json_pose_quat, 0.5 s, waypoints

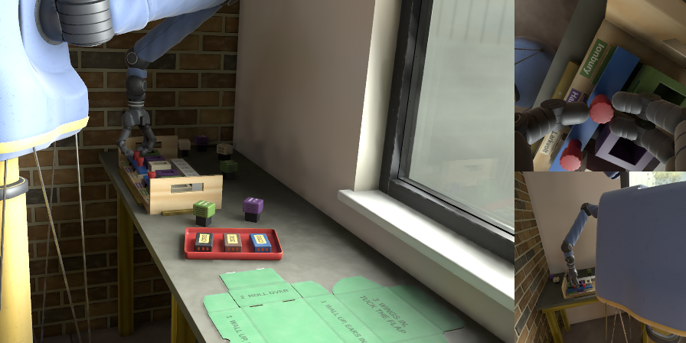R 582 -85 933, 0 1 -100, 92 -39 0, 22, tips 0 -23 159, 15 22 160, -15 22 160. Base. Camera -1278 -1197 1518, 91 31 -28, 33 -94 6
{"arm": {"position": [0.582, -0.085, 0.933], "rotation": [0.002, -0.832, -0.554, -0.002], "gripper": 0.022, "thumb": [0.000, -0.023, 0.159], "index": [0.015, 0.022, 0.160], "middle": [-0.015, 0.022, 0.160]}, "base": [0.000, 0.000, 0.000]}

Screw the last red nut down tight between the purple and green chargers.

{"arm": {"position": [0.583, -0.084, 0.931], "rotation": [0.004, -0.919, -0.393, -0.002], "gripper": 0.003, "thumb": [0.000, -0.009, 0.151], "index": [0.015, 0.010, 0.155], "middle": [-0.015, 0.010, 0.155]}, "base": [0.000, 0.000, 0.001]}
